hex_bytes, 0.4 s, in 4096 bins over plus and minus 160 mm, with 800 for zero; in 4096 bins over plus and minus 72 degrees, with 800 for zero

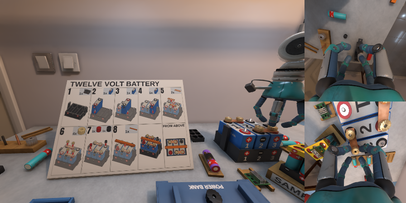R 393 142 301, 0 100 -1, 84 0 54, 30, tips 0 -22 123, 21 0 122, 0 21 123, -22 0 123. L -430 101 193, 0 100 0, 84 0 -55, 31, tips 0 23 123, 23 0 123, 0 -22 123, -23 0 123. Base. Head -20 14. Camera 281, 0 25 97, 100 0 0

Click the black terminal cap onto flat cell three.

96357B44F80681874AC1780080080080F8007FF80080E7FF8008008008F45FEBCB7FB7FC86FBFF800800800800800800800800800800800800800800800800800
